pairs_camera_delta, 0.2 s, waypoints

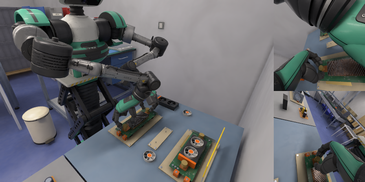R -49 144 617, -1 88 47, -99 5 -11, 26, tips 15 26 124, 23 67 125, 6 67 125, -10 40 66, -21 39 60. L 53 85 726, -1 88 47, -96 -14 25, 26, tips 15 -27 124, 24 -68 126, 6 -67 126, -10 -40 66, -21 -39 59. Base. Camera 471, 1 -88 -47

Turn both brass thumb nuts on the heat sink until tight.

R: position x=+0 y=+1 z=+0 grip=-1 thumb thumb_x=+0 thumb_y=+0 thumb_z=+0 index index_x=+0 index_y=+0 index_z=+0 middle middle_x=+0 middle_y=+0 middle_z=+0 little little_x=+0 little_y=+0 little_z=+0 | L: position x=+0 y=+0 z=+0 grip=+1 thumb thumb_x=+0 thumb_y=+0 thumb_z=+0 index index_x=-1 index_y=+1 index_z=+0 middle middle_x=+0 middle_y=+0 middle_z=+0 ring ring_x=+0 ring_y=+0 ring_z=-1 little little_x=+0 little_y=+0 little_z=+0 | base forward=+0 left=+0 turn_left=+0.0
